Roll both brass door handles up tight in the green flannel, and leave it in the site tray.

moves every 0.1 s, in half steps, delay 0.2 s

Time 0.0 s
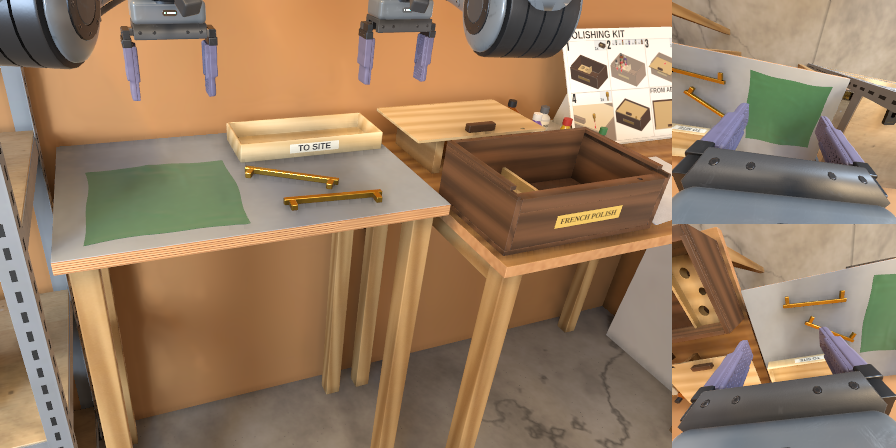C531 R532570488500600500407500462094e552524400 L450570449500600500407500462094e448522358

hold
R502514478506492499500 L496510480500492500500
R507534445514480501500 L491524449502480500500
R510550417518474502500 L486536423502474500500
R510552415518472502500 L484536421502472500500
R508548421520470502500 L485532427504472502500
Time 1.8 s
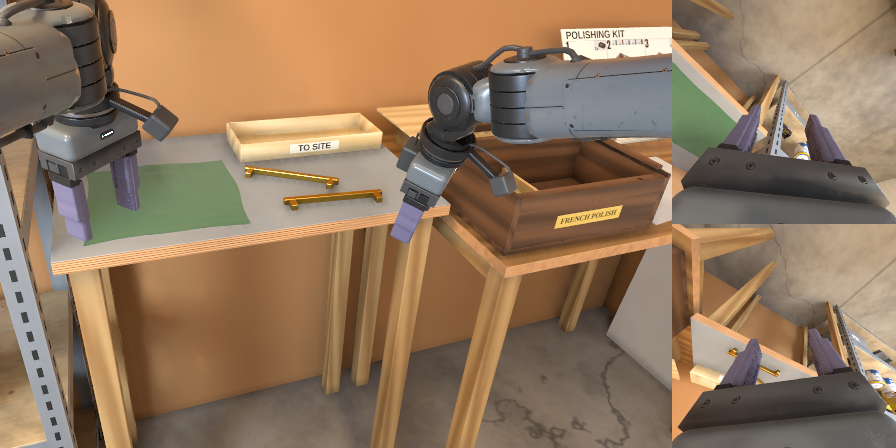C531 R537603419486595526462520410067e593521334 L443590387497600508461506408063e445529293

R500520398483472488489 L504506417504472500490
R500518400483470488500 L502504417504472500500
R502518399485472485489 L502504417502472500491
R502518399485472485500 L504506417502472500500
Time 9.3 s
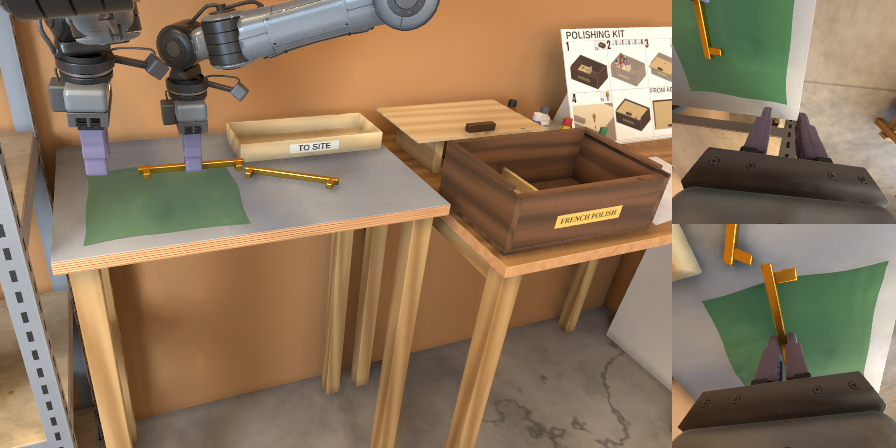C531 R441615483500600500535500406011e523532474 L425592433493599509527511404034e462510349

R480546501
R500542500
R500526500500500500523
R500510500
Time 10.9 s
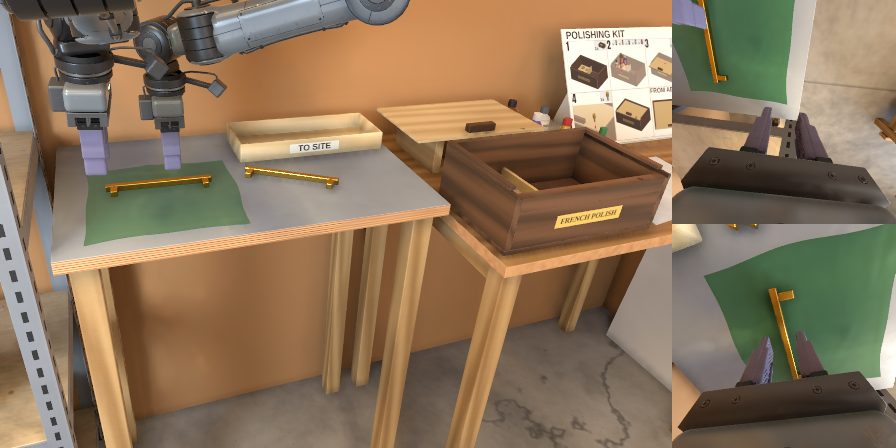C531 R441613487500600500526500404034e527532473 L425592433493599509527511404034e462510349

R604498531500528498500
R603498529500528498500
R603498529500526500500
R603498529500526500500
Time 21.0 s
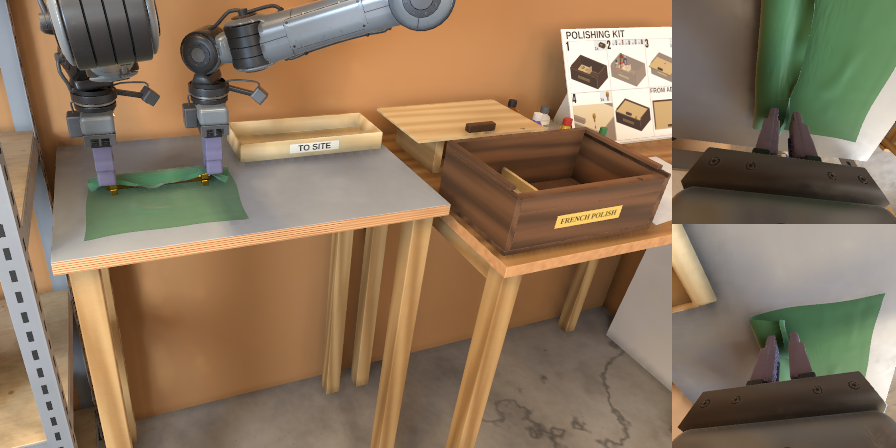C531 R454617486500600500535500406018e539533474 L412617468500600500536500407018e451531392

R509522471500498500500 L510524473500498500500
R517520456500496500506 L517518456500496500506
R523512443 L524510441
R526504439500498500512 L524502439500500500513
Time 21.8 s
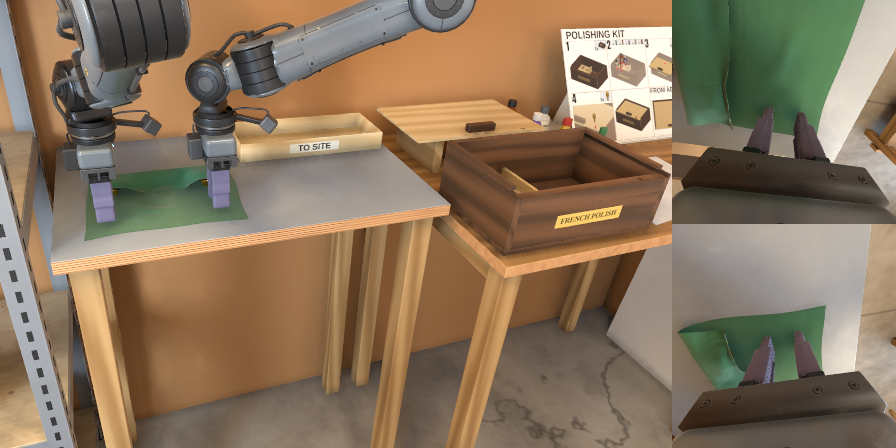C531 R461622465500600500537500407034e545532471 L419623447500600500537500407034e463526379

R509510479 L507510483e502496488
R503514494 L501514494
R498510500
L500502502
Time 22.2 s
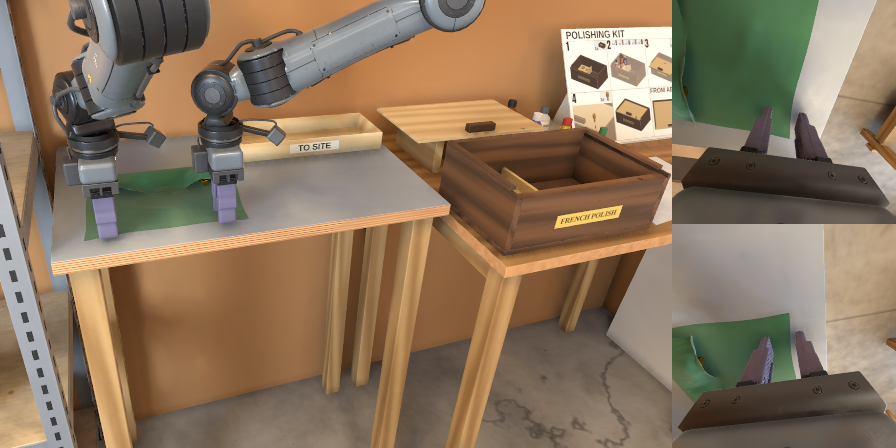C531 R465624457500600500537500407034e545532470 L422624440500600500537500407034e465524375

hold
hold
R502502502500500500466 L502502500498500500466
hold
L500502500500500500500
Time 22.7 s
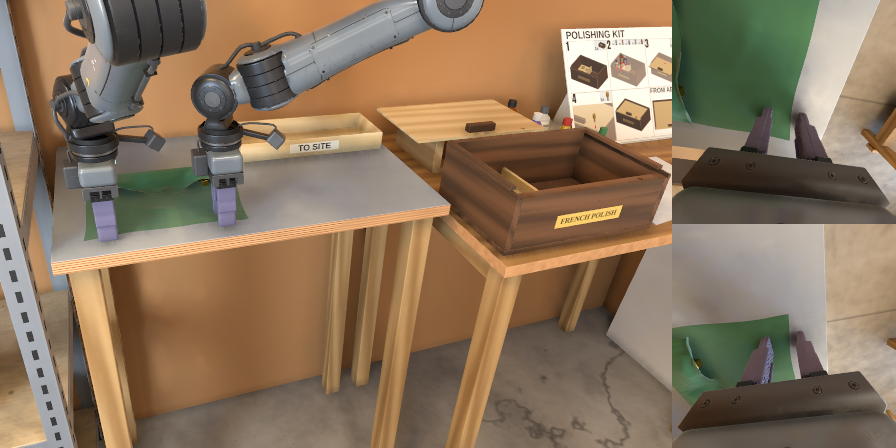C531 R464625457500600500537500407034e545532470 L421625441500600500537500407034e464524376

hold
L502502498
hold
hold
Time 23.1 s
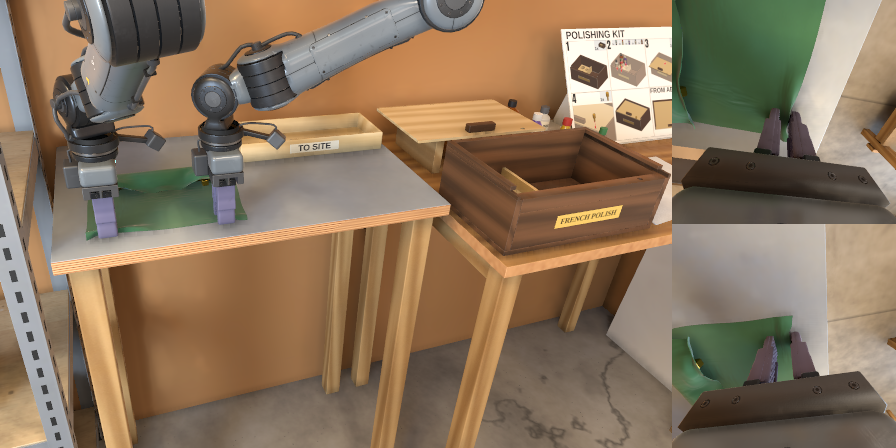C531 R464625458500600501537501407008e545532470 L421625441500600501537501407004e465524376

hold
hold
hold
R499466508 L497466508
R495430519 L491432519
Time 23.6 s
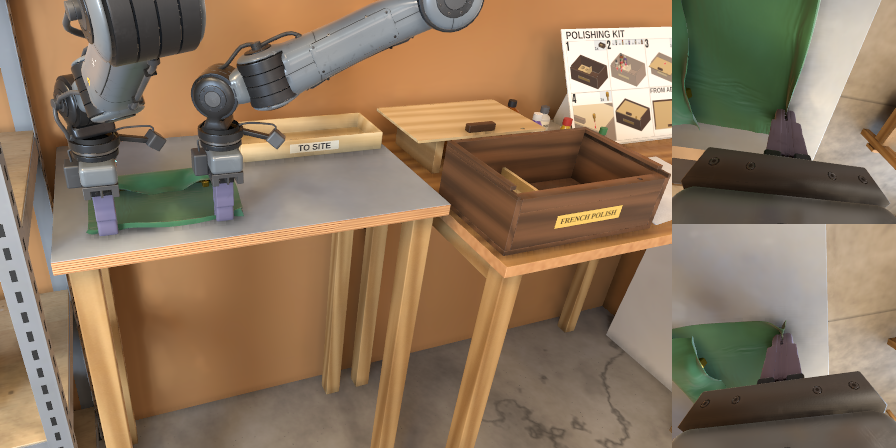C531 R464624457500600501537501407002e545532470 L421625441500600500537500407002e465524376

R487420532 L487420532
R483426542 L483424540
R480432549 L480432549
R477438557 L477440555
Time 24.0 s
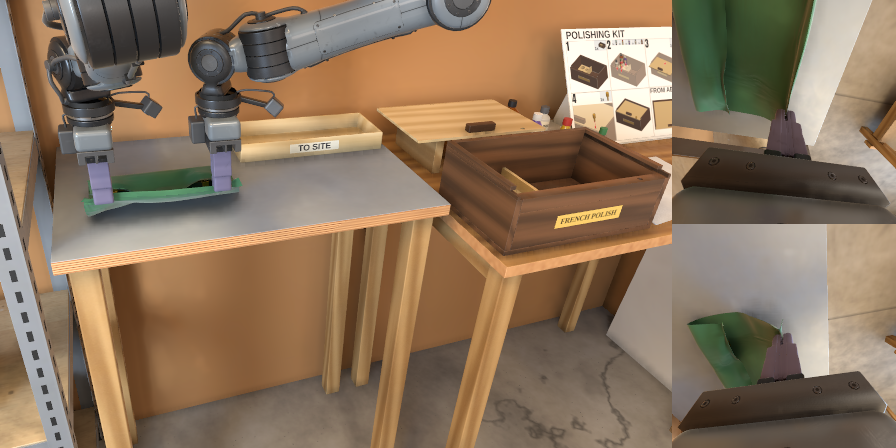C531 R462608464500600500537500407002e549532474 L419609447500600500537500407002e459525372

R473448565 L474448563
R470458570 L473458569
R469474576 L469476576
R469492580 L467492580
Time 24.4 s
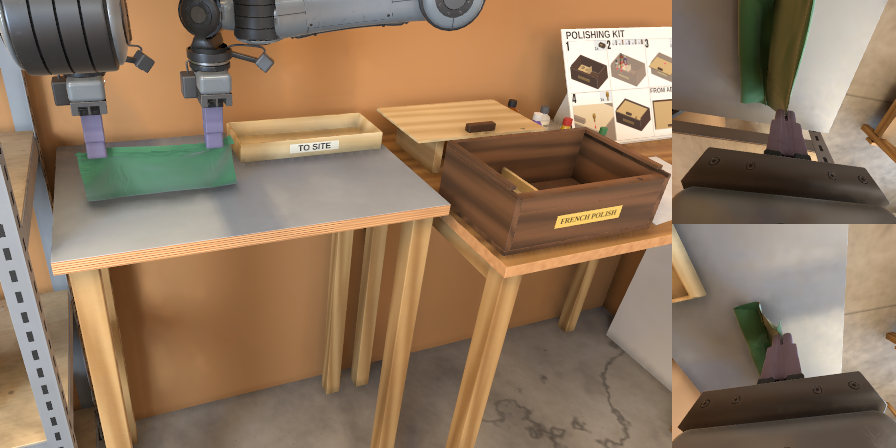C531 R456597478500600500537500407002e546532475 L413597461500600500537500407002e445529379

R469508578 L469506580
R469518576 L471518576
R472534570 L473534569
R476550561 L474548561
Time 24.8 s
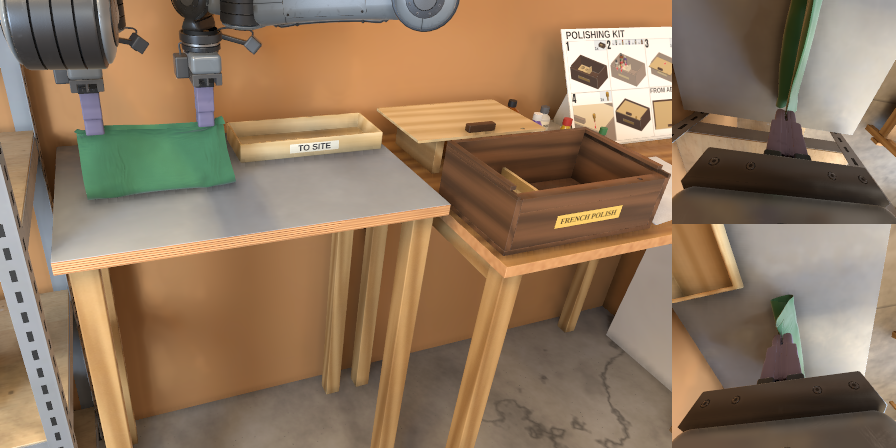C531 R449597495500600500537500407002e537533475 L407598478500600500537500407002e439533396

R482562548 L480560547
R486566536 L486566534
R493562519 L493562519
R497556506 L497554506
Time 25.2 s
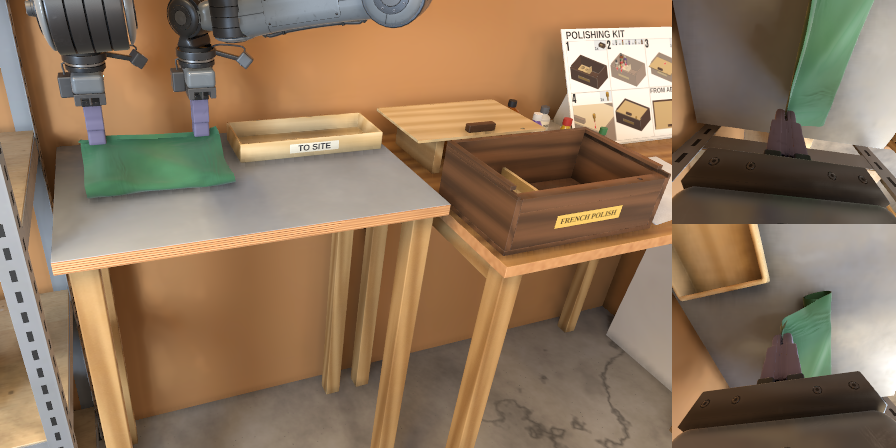C531 R445611506500600500537500407002e527532477 L402611489500600500537500407002e440532412

R502552500 L500552500
R500548502500500500516 L500548500500500500516
R500528502 L498528502
R500508502
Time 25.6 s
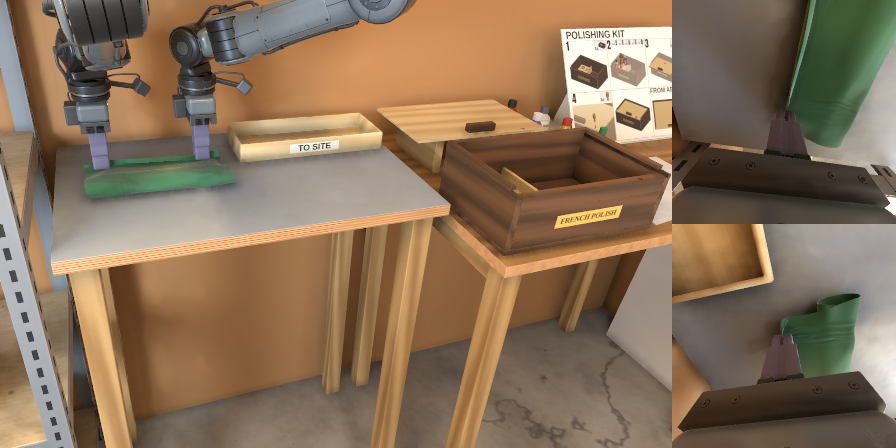C531 R444623507500600500537500407002e523532479 L402623490500600500537500407002e440531418

hold
hold
L500500500
hold
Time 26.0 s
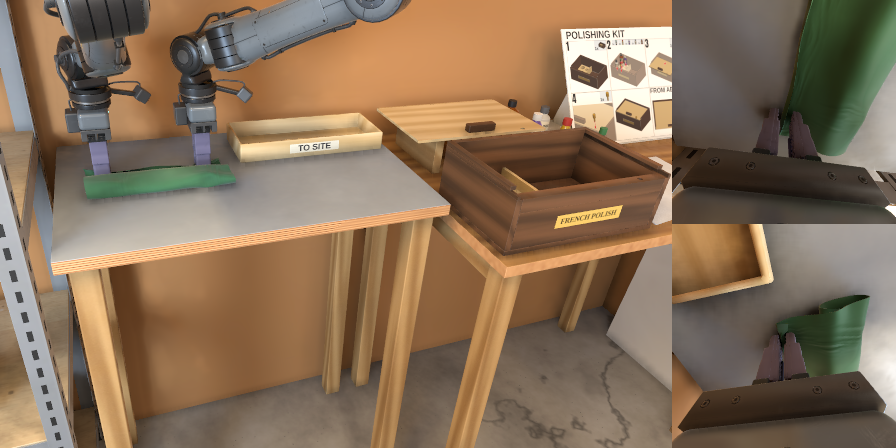C531 R444624507500600500537500407018e522532479 L402624490500600500537500407018e440531418

hold
hold
hold
hold
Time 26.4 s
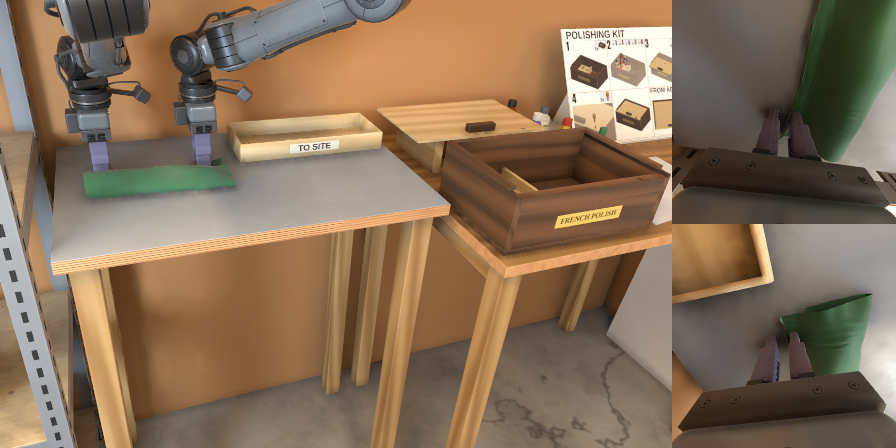C531 R444624507500600500537500407018e522532479 L402624490500600500537500407018e440531418

hold
hold
hold
R491498517 L493498517
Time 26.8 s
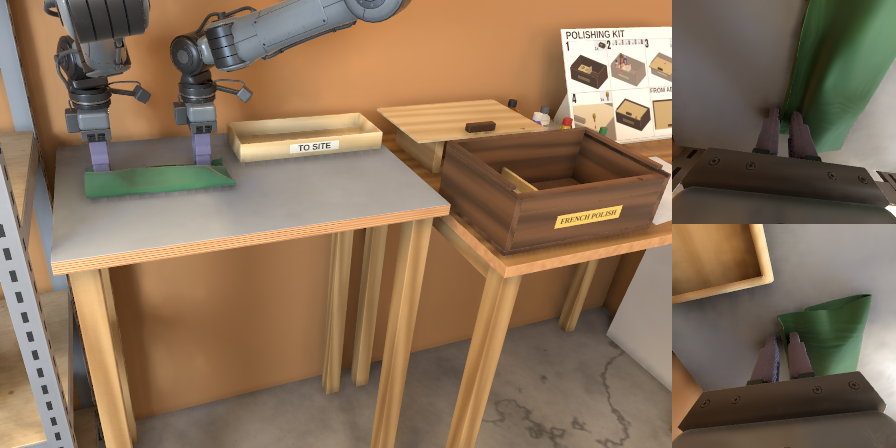C531 R444624507500600500537500407018e522532479 L402624490500600500537500407018e440531418

R487492532 L487492532
R490466523 L490466525e488500500
R501446496500500500512 L503446496500500500512
R512456465 L518456464
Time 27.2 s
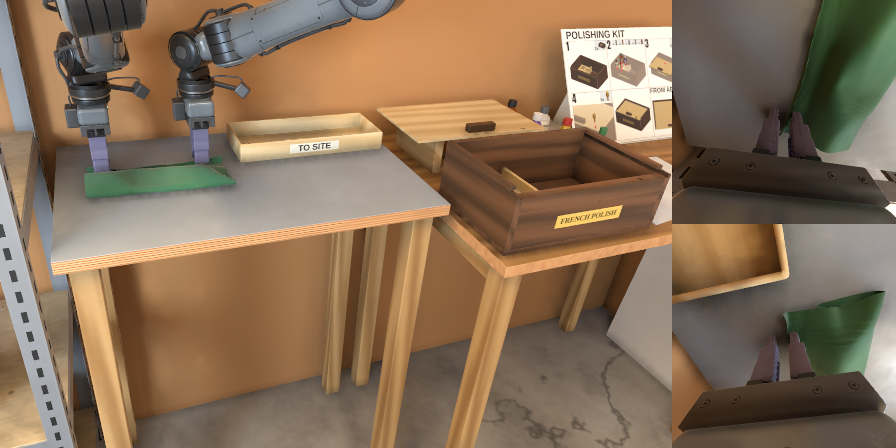C531 R442620512500600500537500407018e521531481 L399620495500600500537500407018e437530421

R516472450500500500528 L525472456500500500528
R518488440 L531488446
R517500432500500500540 L534498439500500500524
R517502430 L533502436
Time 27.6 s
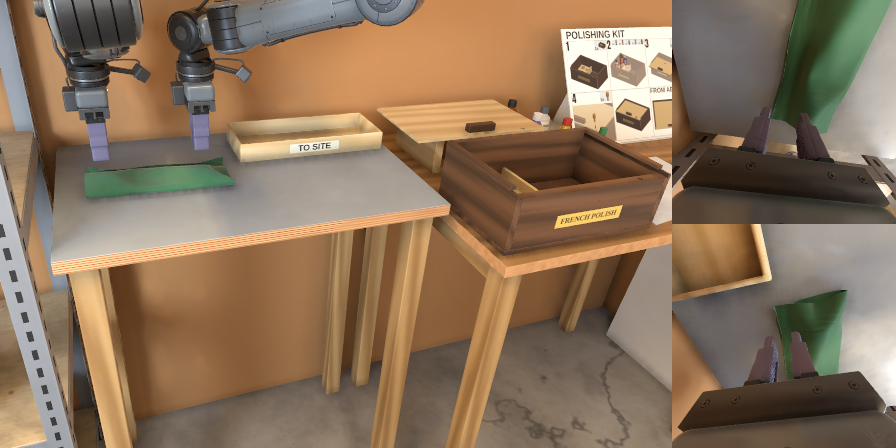C531 R445613502500600501537501407036e529533476 L405613486500600500537500407046e441532408

R519502434 L532502440
R512500461 L520502465
R504500488
hold
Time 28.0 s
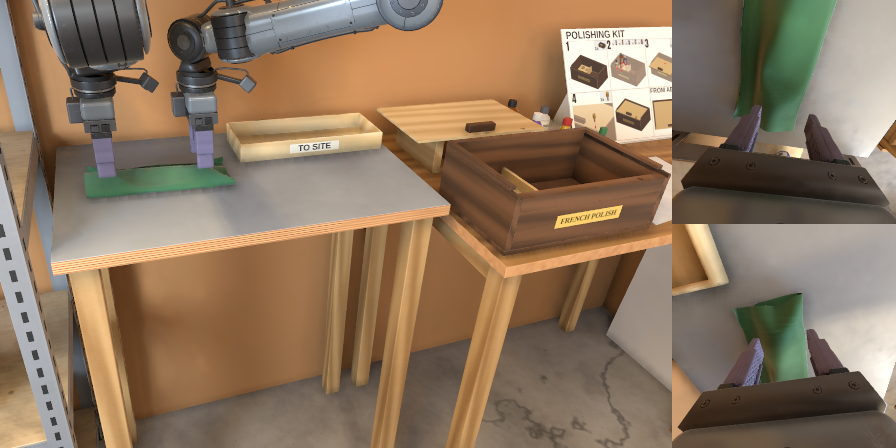C531 R449613489500600500537500407062e535533474 L411614474500600500537500407062e447532397

hold
hold
hold
hold
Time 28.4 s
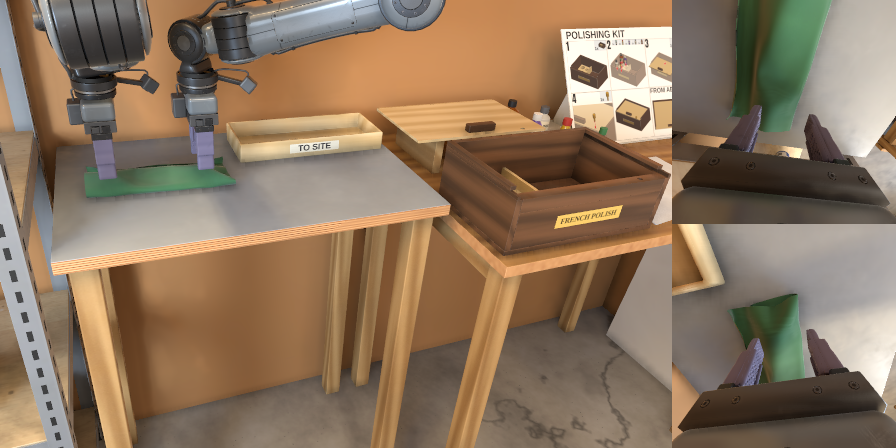C531 R449613489500600500537500407062e534533473 L411614474500600500537500407062e447532397

hold
R500518500e489500490 L500518500
R500536500e484500489 L500536500
R498538500e485500495 L500538500
R500530502500500500500e488500500 L500530500
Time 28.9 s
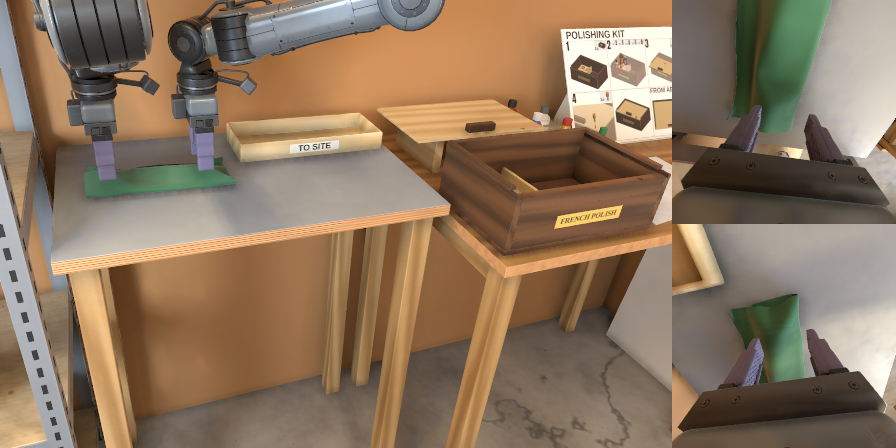C531 R449616489500600500537500407062e533533472 L411616474500600500537500407062e448532399

R500524502 L502526498
R503522496 L503526494
R505518493 L506524489
R508512491498500498490 L508518487496500497471
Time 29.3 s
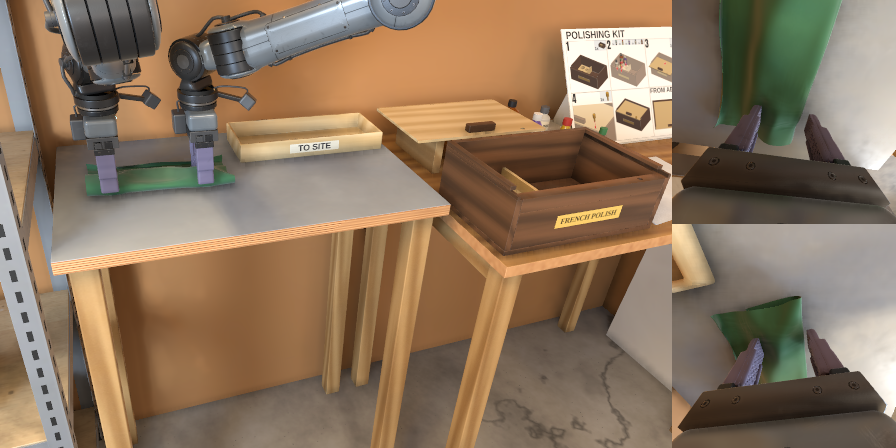C531 R448622491499600501537501407062e530533472 L410621476499600502537502407062e448532401

R503502496498500500471
hold
hold
hold
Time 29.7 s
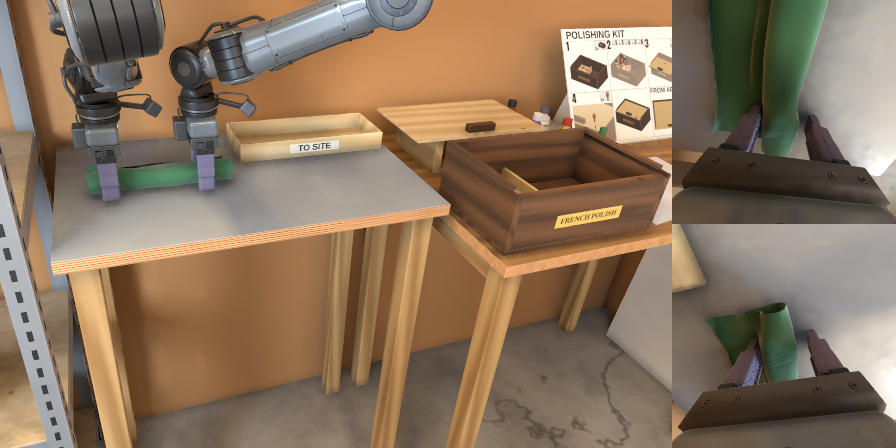C531 R449624490500600500537500407051e530533472 L411624474500600501537501407062e448532401

hold
R500500500
hold
hold
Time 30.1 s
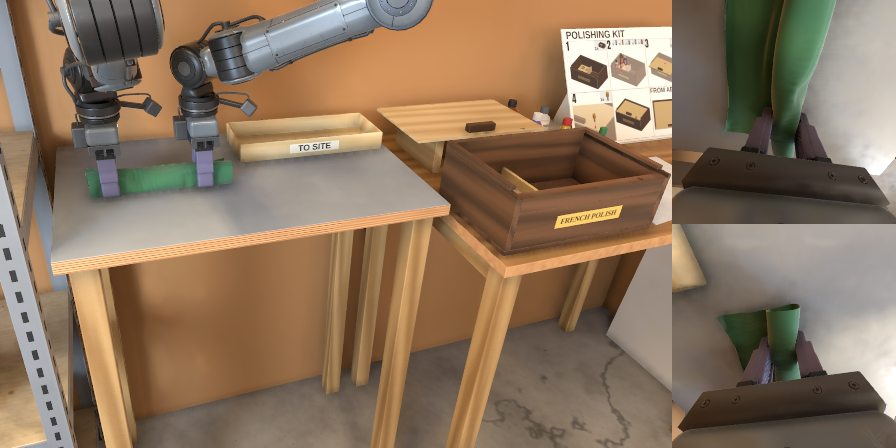C531 R449624489500600500537500407033e530533472 L411624474500600500537500407033e448532401

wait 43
R500500500500500500490 L500500500500500500490
hold
hold
hold
hold
hold
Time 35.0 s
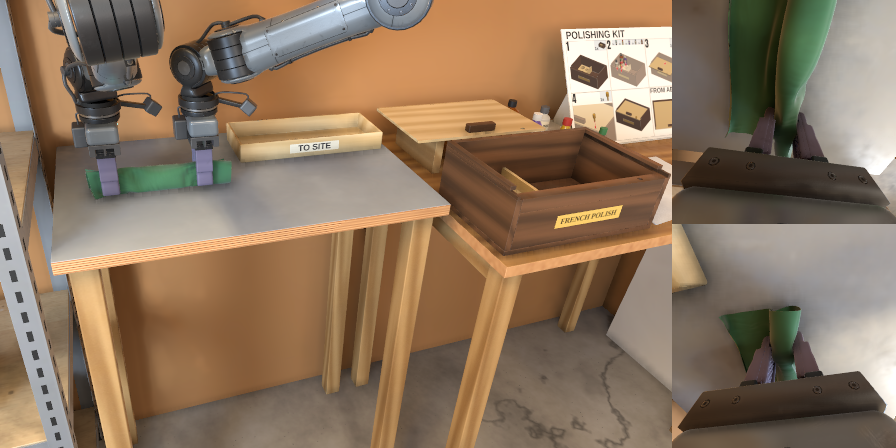C531 R449623489500600500537500407028e530533472 L411624474500600500537500407028e448532401

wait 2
R500466500 L498468498
R502432500 L500434498
R510426502 L508426501
R525438506 L524436504
R557462509 L556460507
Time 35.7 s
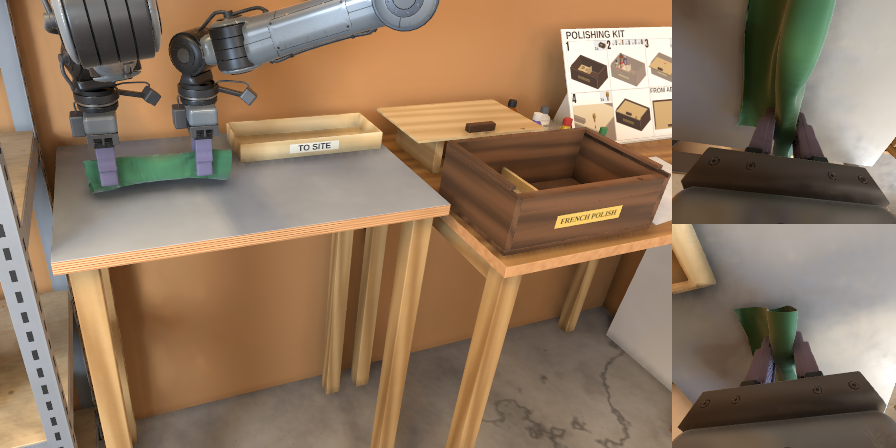C531 R449614489500600500537500407028e535533472 L411615474500600501537500407028e447532396

R589486510 L588484510
R607498513 L605496513
R601500514 L599498512
R559498510 L558498507
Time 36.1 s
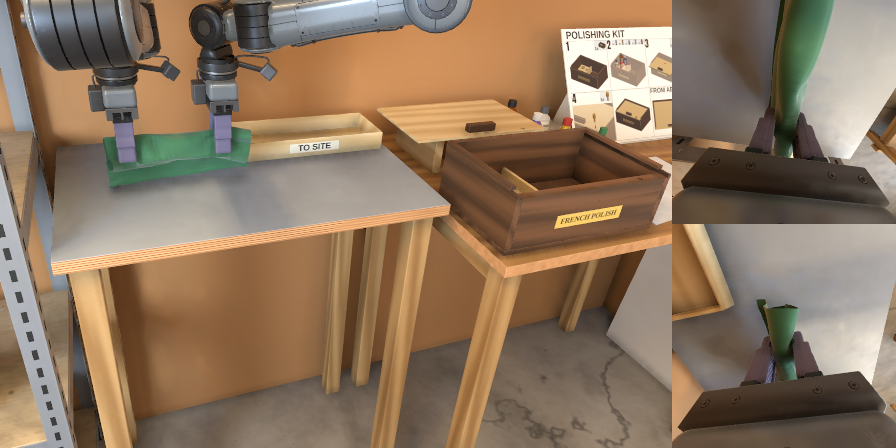C531 R464607491500600500537500407027e552531469 L426608476500600500537500407027e446532393

L518498503
R498500502
hold
hold
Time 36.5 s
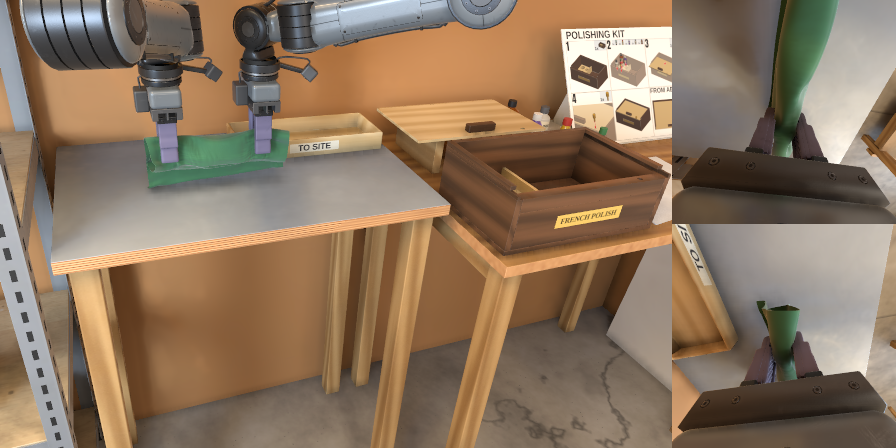C531 R474607493500600500537500407027e558529466 L436607477500600500537500407027e446532393

hold
hold
hold
hold
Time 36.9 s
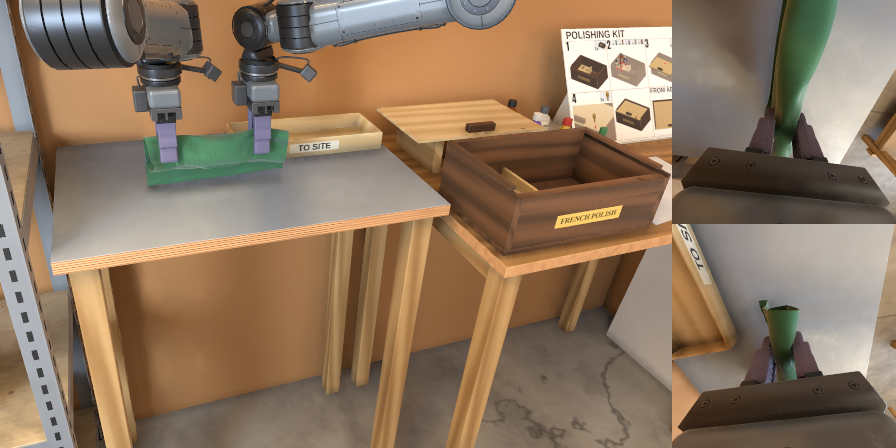C531 R474607493500600500537500407027e558529466 L437607477500600500537500407027e446532393

B500499500
B500497500
B500496500
B500495500
B500494499
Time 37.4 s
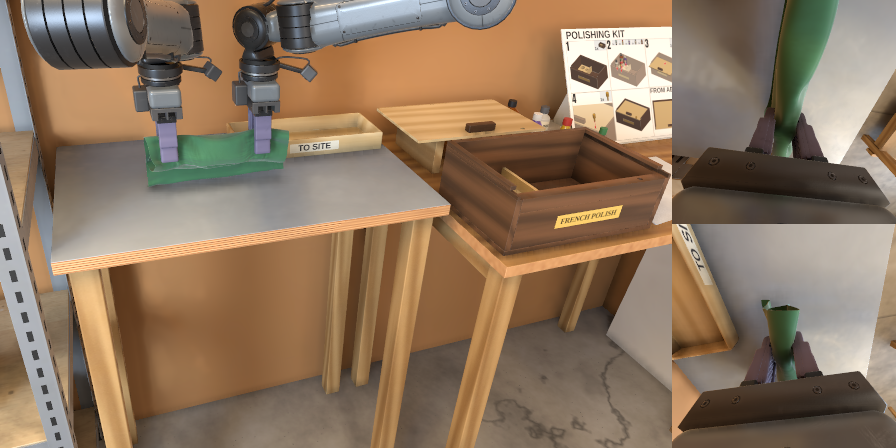C531 R475607493500600500537500407027e559529467 L437607478500600500537500407027e447532393

B500492499
B500491500
B500491500
B500491499
